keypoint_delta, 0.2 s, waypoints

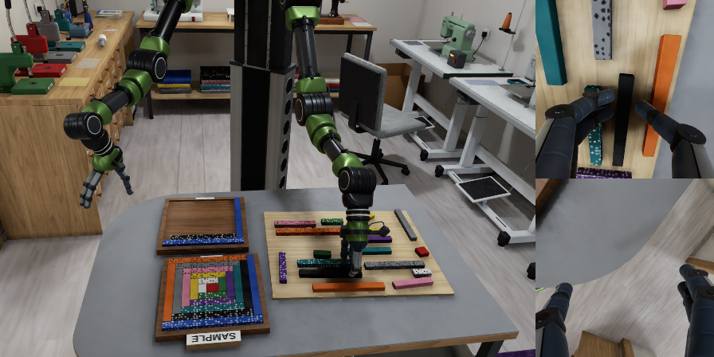R -444 732 1062, -7 98 -19, -62 -19 -76, 126, tips 0 -75 146, 12 74 147, -12 74 147. L 255 784 851, 0 100 0, 4 0 -100, 25, tips 0 21 146, 12 -21 147, -12 -21 147. Base. Camera 828, 2 52 85, 100 -4 0

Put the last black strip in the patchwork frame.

R498500500502500501503501499 L500516500499499505500499496t500500500i500500500m500500500 B500501499
